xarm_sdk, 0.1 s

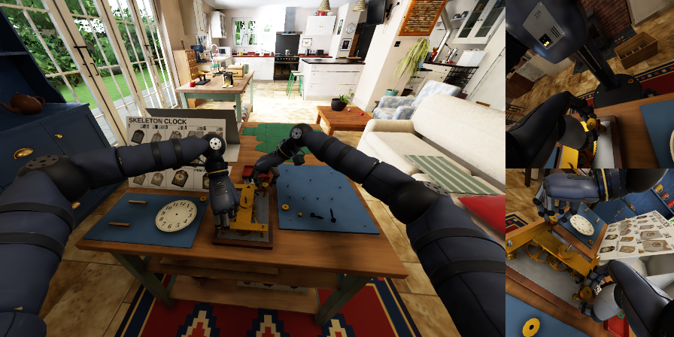R 612 -11 85, 0 -1 -100, 1 100 -1, 28, tips 14 25 124, 24 68 125, 6 68 125, -10 40 66, -21 39 59. L 441 118 83, 0 0 -100, 93 37 -1, 16, tips 16 -31 124, 24 -62 125, 6 -63 125, -11 -43 56, -22 -42 51. Base. Camera 137 6 509, 80 5 -60, 6 -100 0
right.set_servo_cartesian([611.5, -10.9, 84.8, -179.7, 0.1, 179.3])
right.set_gripper_position(249)
right.move_thumb(14.3, 25.0, 123.9)
right.move_index(24.0, 68.3, 125.1)
right.move_middle(6.4, 68.1, 124.7)
right.move_ring(-9.7, 40.2, 65.9)
right.move_little(-21.1, 39.0, 59.3)
left.set_servo_cartesian([441.1, 118.4, 82.6, -179.7, 0.1, 112.0])
left.set_gripper_position(141)
left.move_thumb(16.2, -31.4, 123.9)
left.move_index(24.0, -61.8, 124.8)
left.move_middle(6.3, -63.0, 125.0)
left.move_ring(-10.5, -43.2, 55.7)
left.move_little(-22.2, -42.1, 50.5)
base.move(0.0, 0.0, 0.0)

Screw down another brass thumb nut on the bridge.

right.set_servo_cartesian([611.8, -10.8, 84.9, -179.7, 0.1, 197.8])
right.set_gripper_position(251)
right.move_thumb(14.4, 24.8, 123.9)
right.move_middle(6.4, 67.5, 124.7)
right.move_ring(-9.7, 40.3, 65.4)
right.move_little(-20.9, 38.9, 59.3)
left.set_servo_cartesian([441.4, 116.7, 83.8, -179.7, -0.4, 93.5])
left.set_gripper_position(9)
left.move_thumb(15.1, -47.6, 118.8)
left.move_index(22.6, -53.9, 122.2)
left.move_middle(5.7, -55.5, 122.0)
left.move_ring(-10.7, -43.5, 55.6)
left.move_little(-21.8, -42.1, 50.4)
